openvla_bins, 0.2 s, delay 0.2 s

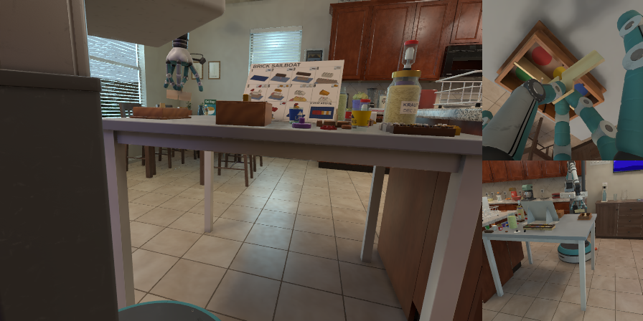R -258 -306 1019, -9 97 22, -43 16 -89, 2, tips 0 -8 146, 89 -29 145, 6 7 148, -6 8 147, -100 -32 140. Base. Camera 888, 3 -98 -21

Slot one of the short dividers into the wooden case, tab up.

116 134 134 129 121 126 0 128 128 128 128 128 128 128 128 128 128 128 128 128 128 128 128 128 128
